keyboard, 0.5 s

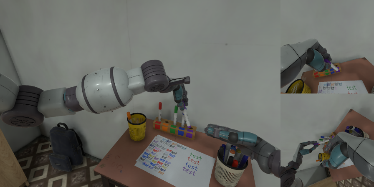R 228 347 406, -84 0 54, 45 57 69, 39, tips 21 28 154, 33 88 154, 9 88 154. L 177 358 600, 37 93 7, -31 20 -93, 3, tips 20 -43 154, 35 -67 156, 9 -66 154. Base. Camera 595, -1 45 89, 100 2 0

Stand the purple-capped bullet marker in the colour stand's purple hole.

L> d45 f33 w15 i14 e1 j10 x3 thumb 0 -2 -1
